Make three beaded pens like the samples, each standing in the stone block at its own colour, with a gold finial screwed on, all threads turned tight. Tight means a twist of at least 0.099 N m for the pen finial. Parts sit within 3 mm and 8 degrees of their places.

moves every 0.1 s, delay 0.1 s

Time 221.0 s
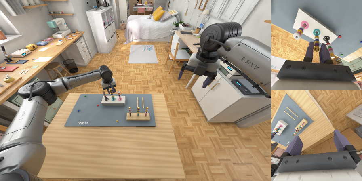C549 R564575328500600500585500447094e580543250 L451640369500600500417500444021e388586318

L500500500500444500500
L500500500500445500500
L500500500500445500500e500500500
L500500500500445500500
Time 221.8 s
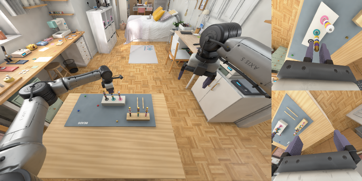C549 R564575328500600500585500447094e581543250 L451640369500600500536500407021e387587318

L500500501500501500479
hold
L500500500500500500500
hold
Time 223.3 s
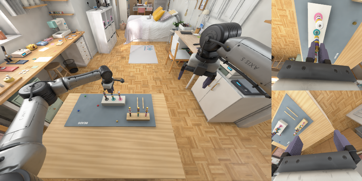C549 R564575328500600500585500447094e581543250 L451640369500600500472500404013e387587318

L500500500500555500500
L500500500500556500500
L500500500500556500500
L500500500500556500500
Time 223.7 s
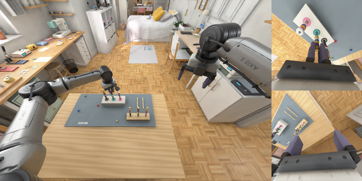C549 R562571327500600500585500448094e579539248 L448636367500600500410500456013e386583315

L500500500500555500500e499496500
L500500500500555500500
L500500500500555500500
L500500500500555499500
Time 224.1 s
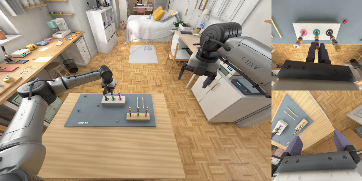C549 R564575328500600500585500447094e580543250 L451640369499600500407499537013e387585318

L500500501500556500500
L500500501500555500500
L500500500500555500500e501497501
L500500500500556500500
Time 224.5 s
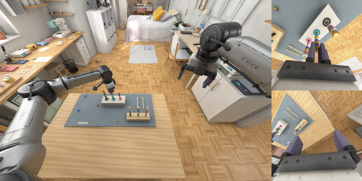C549 R564575328500600500585500447094e580543250 L451640369500600500465500594013e387585318

L500500500500556500500
L500500500500556500500
L500500500500555499500
L500500500500555499500e499496500
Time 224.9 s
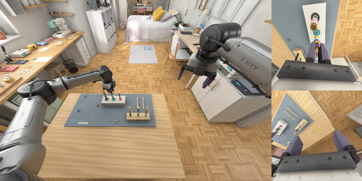C549 R564575328500600500585500447094e581543250 L450640369500600500547500588013e387586318

L500500500500555500500
L500500500500555500500
L501500500500556500500
L500500500501556500500
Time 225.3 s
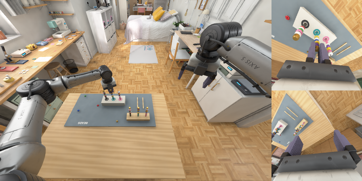C549 R564575328500600500585500447094e580543250 L451640369500600500597500525013e387584318

L500500500500555500500
L500500500500555500500e501496501
L500500500500552500510
L500500500500533499508
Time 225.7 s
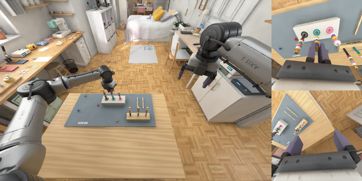C549 R564575328500600500585500447094e580542250 L451640369500600500584500446013e387584318

hold
hold
hold
hold
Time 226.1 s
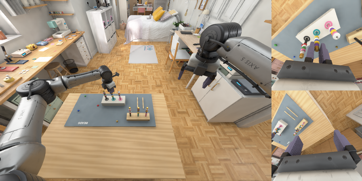C549 R564575328500600500585500447094e581543250 L451640369501600500572499431021e387584318

L500500500500496500500
L500500500500477500500
L500500500500456501500
L500500500500447501500
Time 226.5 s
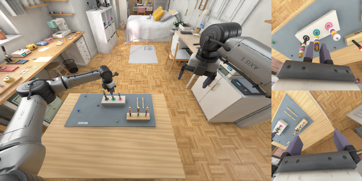C549 R564575328500600500585500447094e581543250 L451640369500600500587500450021e387585318

L500500500500445500500e501499501
L500500500500444500500
L499499500500445500500
L500500500500445500500
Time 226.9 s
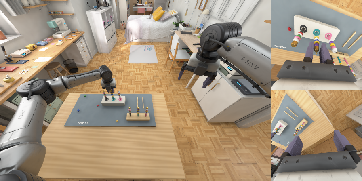C549 R564575328500600500585500447094e580543250 L451640369500600500595500530021e387585318

L500500500500445500500
L500500500500445500500e501498501
L500500500500444500500
L500500500500444500500
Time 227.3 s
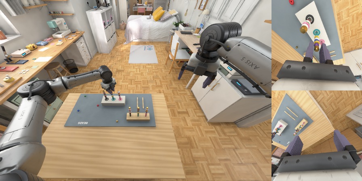C549 R564575328500600500585500447094e580543250 L451640369500600500542500591021e387585318

L500500499500445500500
L500500499500445500500
L500500500500445500500e500499500
L500500501500445500500
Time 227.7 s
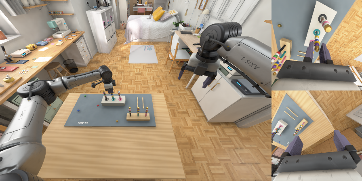C549 R564575328500600500585500447094e580543250 L451640369500600500461499592021e387585318

L500500501500444500500
L500500500500444500500
L500500500500445500500
L500500500500445500500e501498501
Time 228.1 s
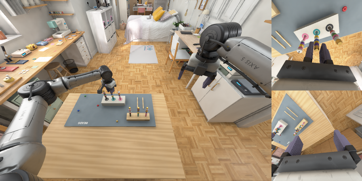C549 R564575328500600500585500447094e580543250 L451640369499600500406499533021e387586318

L500500500500445500500
L500500500500445500500
L500500499500444500500
L500500500500444500500
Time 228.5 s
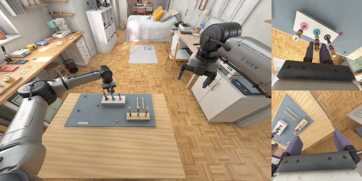C549 R564575328500600500585500447094e580543250 L451640369499600500412499452021e387586318

L500500500500445500500e500500500
L500500500500445500500
L500500500500445500500
L500500500500445500500e500500500
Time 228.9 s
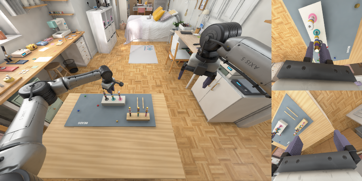C549 R564575328500600500585500447094e580543250 L451640369500600500476500403021e387587318

L500500500500448500500
L500500500500468500500
L500500500500489500500
hold
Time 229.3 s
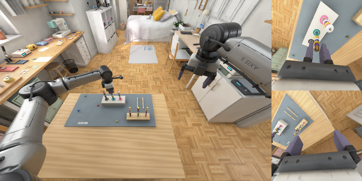C549 R564575328500600500585500447094e581543250 L451640369500600499535500406021e387587318

L500500500500500500479
hold
hold
hold
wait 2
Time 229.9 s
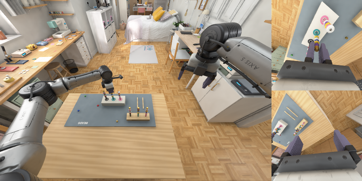C549 R564575328500600500585500447094e581543250 L451640369500600500536500407013e387587318

hold
hold
L500500500500523500500
L500500500500546500500
L500500500500555500500e501497501
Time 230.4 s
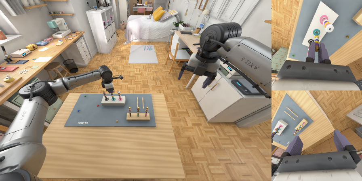C549 R564575328500600500585500447094e581543250 L451640369500600499513500401013e387587318

L500500500500555500500
L500500500500555500500
L500500500500556500500
L500500500500555499500
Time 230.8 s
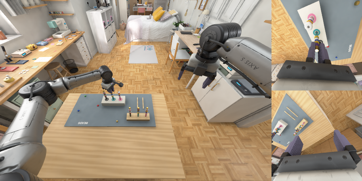C549 R562571327500600500585500448094e579539248 L448636367499600500436499423013e386583315

L500500500500555499500e499496500
L500500500500556500500
L500500500500556500500
L500500500500555500500
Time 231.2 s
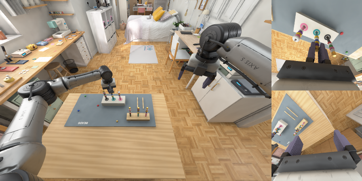C549 R564575328500600500585500447094e581543250 L451640369500600500400500497013e387586318

L500500500500555500500
L500500500500556500500e499496500
L500500500500555499500
L500500500500555499500
